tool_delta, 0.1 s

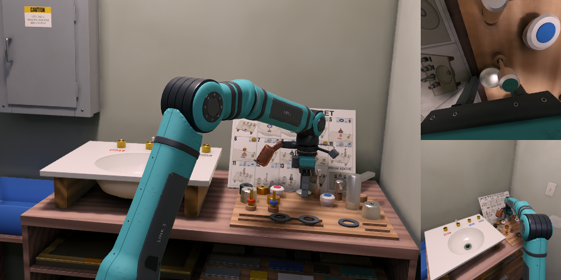R 315 484 1510, 0 100 0, -11 0 -99, 58. Base. Camera 1328, 1 21 98, 100 -3 0

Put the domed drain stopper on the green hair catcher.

R501500502 B500500500
